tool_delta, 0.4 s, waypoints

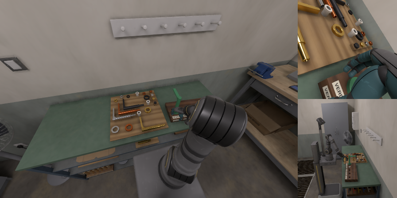R 191 594 380, 1 100 1, -64 -1 77, 49, tips 12 8 104, 18 70 105, 3 70 105. Base. Camera 688, 0 73 68, 100 0 0

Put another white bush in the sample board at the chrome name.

R598631492500501478501t500500500i500500500m500500500 B500500500
